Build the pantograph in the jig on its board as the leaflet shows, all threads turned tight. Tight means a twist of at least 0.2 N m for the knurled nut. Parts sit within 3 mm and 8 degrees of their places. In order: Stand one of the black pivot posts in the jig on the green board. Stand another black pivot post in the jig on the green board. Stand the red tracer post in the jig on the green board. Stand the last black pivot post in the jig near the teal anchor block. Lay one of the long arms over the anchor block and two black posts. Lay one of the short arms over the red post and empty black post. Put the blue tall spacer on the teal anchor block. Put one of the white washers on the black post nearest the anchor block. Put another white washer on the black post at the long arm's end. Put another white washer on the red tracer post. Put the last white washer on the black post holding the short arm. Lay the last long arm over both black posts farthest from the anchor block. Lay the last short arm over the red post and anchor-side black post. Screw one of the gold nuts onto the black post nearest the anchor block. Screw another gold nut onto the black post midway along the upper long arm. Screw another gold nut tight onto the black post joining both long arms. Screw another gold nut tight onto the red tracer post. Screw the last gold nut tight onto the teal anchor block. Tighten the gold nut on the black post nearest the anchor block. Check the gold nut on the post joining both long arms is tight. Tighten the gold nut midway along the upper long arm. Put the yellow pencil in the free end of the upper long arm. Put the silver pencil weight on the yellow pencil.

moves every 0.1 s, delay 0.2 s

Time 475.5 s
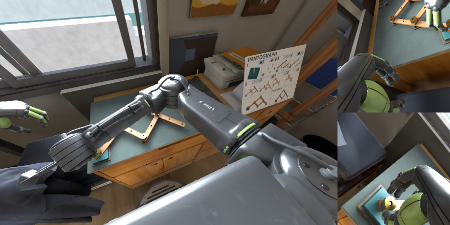C551 R430611290501600500429500570033t515523624i524570625m506571625r490542560l478540554e508559321 L376592307500600500424500435033t515477624i523429626m506430625r490460566l479461559e369547220 E479551

R501498499500453500500r500500502
R501499500499457501500r499501502l501499502
R501499500499460501500
R501499500499462500500
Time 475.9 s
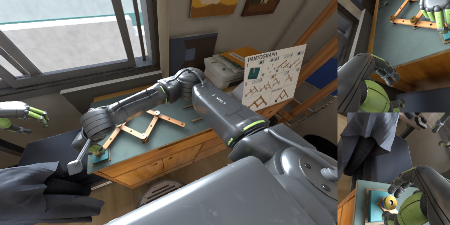C551 R430611290501600501400501502033t515523624i524570625m506571625r491539564l478539558e520558327 L376592307500600500424500435033t515477624i523429626m506430625r490460566l479461559e369547220 E479551

R501499499499461500500r500500501
R501499499500460500500
R501499499500458500500e477509488
R502499499500454500500
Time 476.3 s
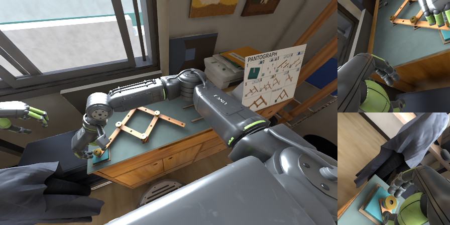C551 R430611290501600500416501446033t515523624i524570625m506571625r490540566l479539559e521560327 L376592307500600500424500435033t515477624i523429626m506430625r490460566l479461559e369547220 E479551

R502499499500451500500
R501499499500448500500e456495470
R501499499500457500500
R502498499500477500500
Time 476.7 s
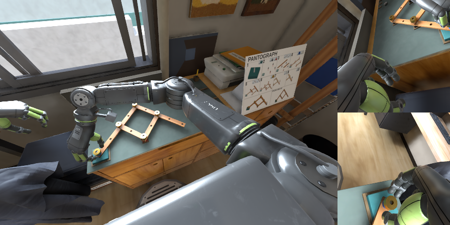C551 R430611290500600500468500405033t515523624i524570625m506571625r490540566l479539559e508564320 L376592306500600500424500435033t515477624i523429626m506430625r490460566l479461559e369546220 E479551

hold
hold
hold
hold
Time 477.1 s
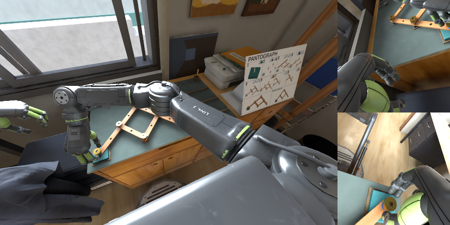C551 R430610290500600499508499400033t515523624i524570625m506571625r490540566l479539559e499561313 L376591307501600500424500435033t515477624i523429626m506430625r490460566l479461559e370546220 E479551

hold
R500500499
hold
R501499499
